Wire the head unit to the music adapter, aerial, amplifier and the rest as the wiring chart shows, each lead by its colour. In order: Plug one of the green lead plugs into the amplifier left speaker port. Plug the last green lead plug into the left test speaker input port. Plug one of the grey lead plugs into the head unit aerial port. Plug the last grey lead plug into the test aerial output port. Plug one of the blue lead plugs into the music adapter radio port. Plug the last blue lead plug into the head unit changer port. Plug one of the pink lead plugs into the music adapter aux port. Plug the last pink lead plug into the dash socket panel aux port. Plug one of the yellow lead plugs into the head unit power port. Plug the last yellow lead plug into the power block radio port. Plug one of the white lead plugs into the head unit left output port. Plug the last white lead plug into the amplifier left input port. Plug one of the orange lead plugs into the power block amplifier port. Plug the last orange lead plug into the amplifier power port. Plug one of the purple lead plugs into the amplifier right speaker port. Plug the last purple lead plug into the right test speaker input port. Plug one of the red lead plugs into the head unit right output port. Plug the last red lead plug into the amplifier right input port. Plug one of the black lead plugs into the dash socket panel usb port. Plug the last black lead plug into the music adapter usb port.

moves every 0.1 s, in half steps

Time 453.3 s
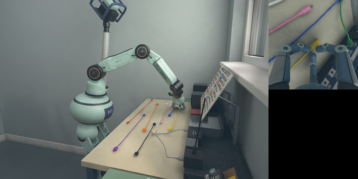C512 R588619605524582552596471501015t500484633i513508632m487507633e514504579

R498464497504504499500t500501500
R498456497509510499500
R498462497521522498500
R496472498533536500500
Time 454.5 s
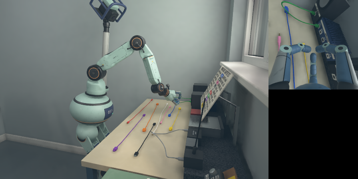C512 R584601602575550544556488418014t500485633i513508633m487508633e506490577

R486490493506548498500
R484492491502548499500
R484494491498546497500
R486496493493546497500
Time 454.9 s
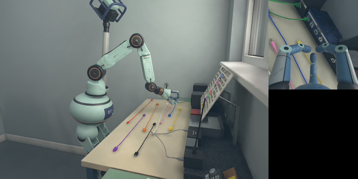C512 R581599599586548516525488404014t500485633i513508633m487508633e505486586

R486498493490544499500
R484500494487544499500
R486500493486544500500
R486502493486544500500
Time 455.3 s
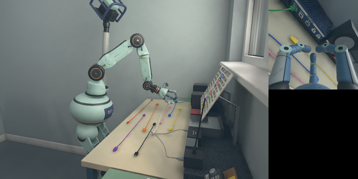C512 R578599596587548487497480402014t500485633i513508633m487508633e504485598

R488502493486546500500
R488504493487548502500
R488506493489550502500
R489506495492552503500
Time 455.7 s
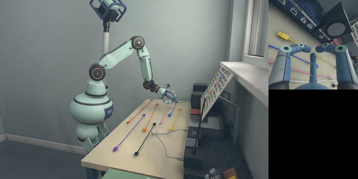C512 R574600593576546454464471411014t500485633i513508633m487508633e505488610

R489508495497554502500
R491508494502558503500
R493508493507560503500
R494508494512556504500
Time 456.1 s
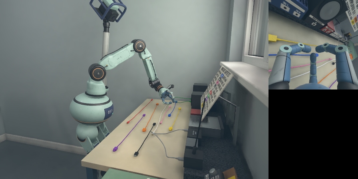C512 R571602590549548427432469434014t500485633i513508633m487508633e506494617

R494508492517554503500
R494510492521554503500
R494510492525552505500
R495510489528550506500
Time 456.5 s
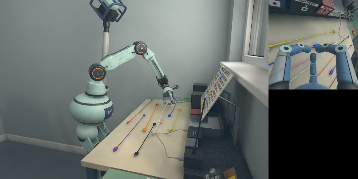C512 R568605588512563423409475466014t500485633i513508633m487508633e509498616

R495510489529548505500
R494510487532548505500
R494510487533546507500
R493514486533542507500
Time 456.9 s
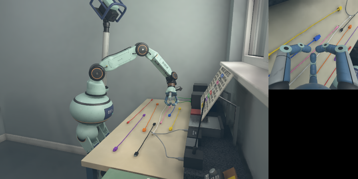C512 R566607586484580442403476494014t500485633i513508633m487508633e512500608

R487524484522528507500
R483530485507512507500
R487520492
R495506496499500503500
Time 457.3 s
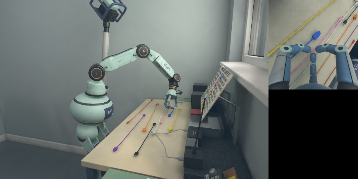C512 R563612584476582448404472501014t500485633i513508633m487508633e514504604

hold
hold
R499512484
R497524466
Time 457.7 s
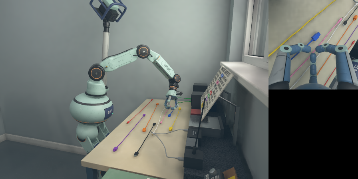C512 R563614581475582448404471501014t500485633i513508633m487508633e515504603

R495528460
R496526462
R497524473
R497522488
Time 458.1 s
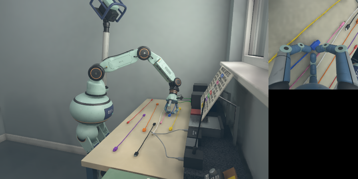C512 R562619575475582448404471501014t500485633i513508633m487508633e516507599

R498518494
R499512498t500505500i496498500m505497500
R500508500
R500506500t500505500i498499500m504497500
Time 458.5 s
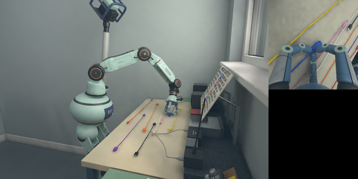C512 R562621574475582448404471501011t500487633i513508633m489507633e517509599

R499508498500502500500t500501498i498498498m502498498
R499510498t500504496i494496495m505496495
Ri494496496
Rt500503498
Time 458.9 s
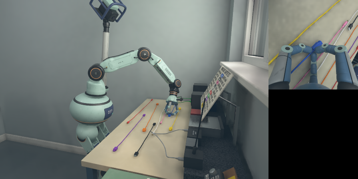C512 R562622574475582449404472502009t500488632i512507631m490507632e517509599

Ri496498499m504496497
hold
R499504498
R499490498
R500472500t500503498i497499500m504495497
R501448497t500503498i497498499m503497497
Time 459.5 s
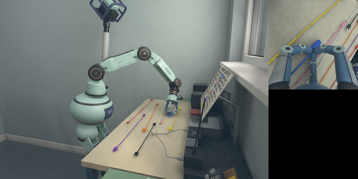C512 R562619574475582449404471502005t500489632i509505630m492505632e516507598

R498436489t500504498i497498499m504497497
R493430468i497498498m505497497
R487434444t500504498m505496497
R481454414t500504498i498499499
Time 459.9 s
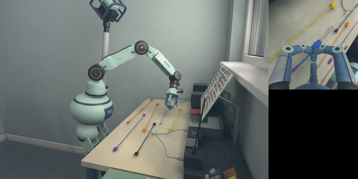C512 R561604567475582449404472501002t500490632i506504629m492506632e511496594

R475478390
R473492379
R471498377
R471502377t500505497i497498499m506495495
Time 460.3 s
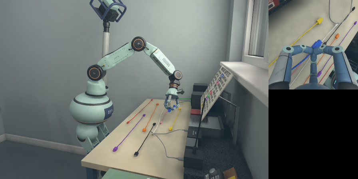C512 R555602542475582449404472502002t500490632i506504629m492506632e508491581

R471502377m506495496
R473502379
R471502377t500506497i496498498m508494495
R471502377t500507496i495497497m509494493
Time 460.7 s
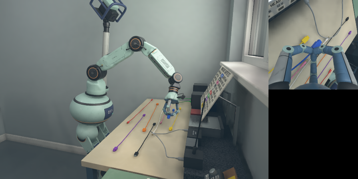C512 R550602518474582449404471502001t500490632i506503630m492506633e505492567

R473500383497496499500
R477500407497478499500t500507495m509493492
R483500435496460498500i494497496
R488500453494448499500
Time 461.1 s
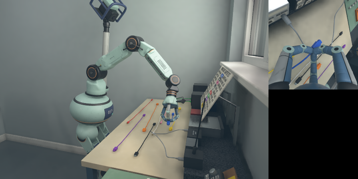C512 R545602495480582446404472492001t500491633i506503630m492506633e500491557

R490500463494442499500
R492500469496442498500
R493502471496444498500
R494504473496450498500
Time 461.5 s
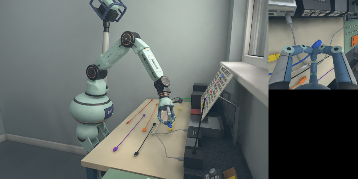C512 R544603485509580440419472449001t500491633i505503630m492506633e493485554

R496504476498456497500
R498504479498464497500
R501504483499470498500
R500504486499472498500t500505497i497498498m507495495
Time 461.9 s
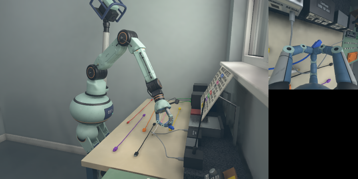C512 R544604481527579445435472429001t500491633i505503630m492506633e489483549

R501502487499476498500
R502502489499478498500
R505504489499480498500
R505504489499482498500
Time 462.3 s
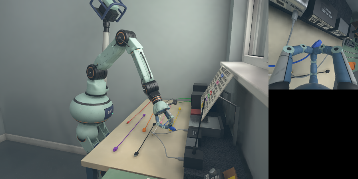C512 R544604479536578449447472420001t500491633i506503630m492506633e487484545

R506504491499482498500
R506504494499482498500
R506504494499482498500
R508504494499480498500
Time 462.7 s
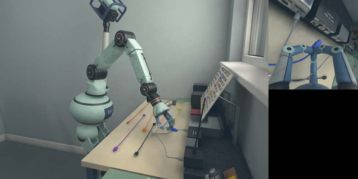C512 R546605477544577454459472413001t500491633i506503630m492506633e486485542

R511506495499478498500
R512508497501474497500
R512510497502472499500
R516510499499468498500
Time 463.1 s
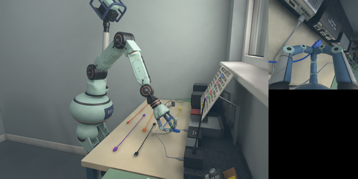C512 R548607476552577462473473408001t500491633i506503630m492506633e485488538

R519514504499466498500
R523516506501468497500
R524516508502476499500
R516510506502486499500
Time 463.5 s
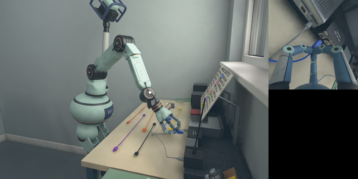C512 R553610478560576475494473404001t500491633i506503630m492506633e485493534

hold
hold
hold
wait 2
R503500498
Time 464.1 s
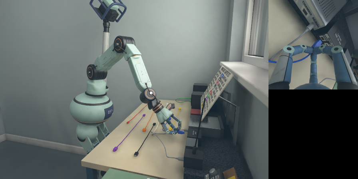C512 R555611478561576478498473404001t500491633i506503630m492506633e485493534

R509500496
R512500497498502501500
R511498498
R511498498
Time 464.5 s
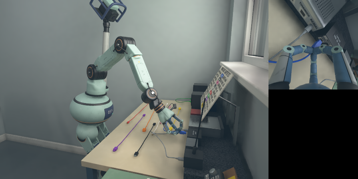C512 R556611478561576477498473404001t500491633i506503630m492506633e486494534

R509502496
R506506494
R503506493
R501506494
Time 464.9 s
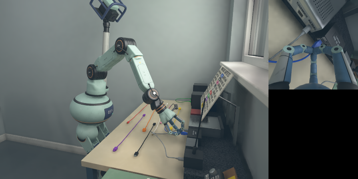C512 R558611477561576477497473404001t500491633i506503630m492506633e487496534

R502506496
R502506496
R502504496
R502502496
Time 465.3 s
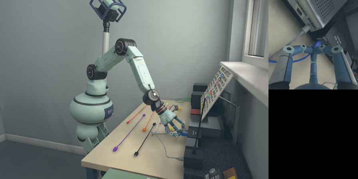C512 R558613476561576477497473404001t500491633i506503630m492506633e487497533

R505502497
R509502496
R512500497t500507496i496498497m508494494
R515498497t500507495i495497496m510493492
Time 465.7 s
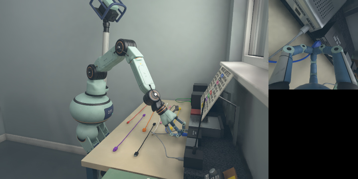C512 R559613475561576477497473404001t500491633i505503630m492506633e487498533

R517498496t500508495
R518500495
R520502494500500500500
R520504494
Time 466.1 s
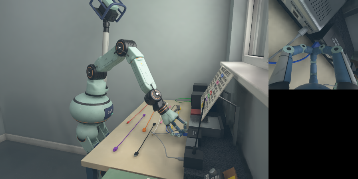C512 R561612475561576477497473404001t500491633i505503630m492505633e488499533

R522502493
R525502491
R502502499500500500500
hold
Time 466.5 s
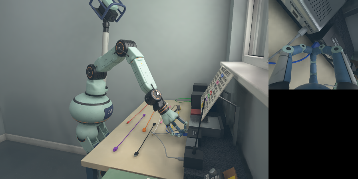C512 R561612475560576477498473404001t500490632i505502629m492505633e488499533

hold
hold
R506502498
hold
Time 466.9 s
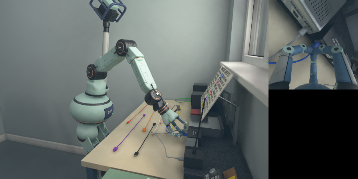C512 R561612475560576477497473404001t500491633i505503630m492506633e488498533

R508500497
R514500496
R516500494t500507496m509494493
R508500497t500503497i499500499m505496495
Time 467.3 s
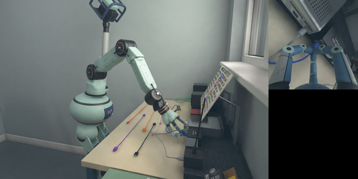C512 R561612475560577477497473404001t500490633i505503630m492505633e488499533

R502500499t500498499i505503502m498500498
R500502500t500494500i508505503m495502500
R498500501i508505504m494503501
R497500502t500496501i508505504
